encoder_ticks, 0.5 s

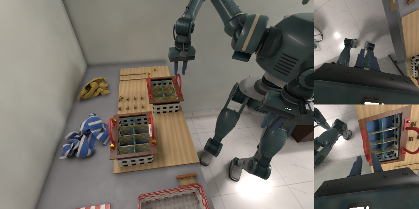R joints 46 136 -58 137 112 -68 -32, 184 -445 196, -1 1 -100, 61 -80 -2, 28. L joints 99 7 -88 104 -81 90 -84, 338 -53 204, 0 0 -100, -2 -100 0, 14. Torso joints 362. Base. Camera 786 -228 614, -60 -35 -72, -50 87 0
2570,3596,1392,3604,3318,1274,1682,28,3174,2129,1043,3233,1130,3076,1092,14,362,0,0,2048

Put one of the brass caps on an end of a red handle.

2691,3679,1280,3550,3338,1219,1447,28,3174,2129,1043,3232,1131,3076,1092,14,362,0,0,2048
